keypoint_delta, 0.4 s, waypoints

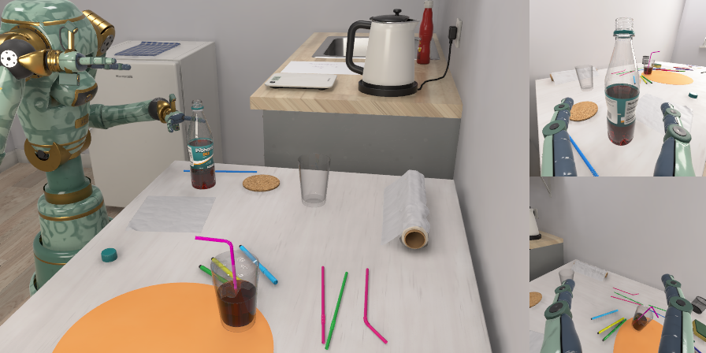R -257 175 883, 100 8 0, 3 -30 -95, 83, tips 0 -50 96, 0 49 97. L -220 430 1315, 58 4 -81, -82 5 -58, 83, tips 0 50 96, 0 -49 97. Camera 575, -1 41 91, 100 3 0

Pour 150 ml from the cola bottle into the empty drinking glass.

R500500499 L455550474552494517523504550
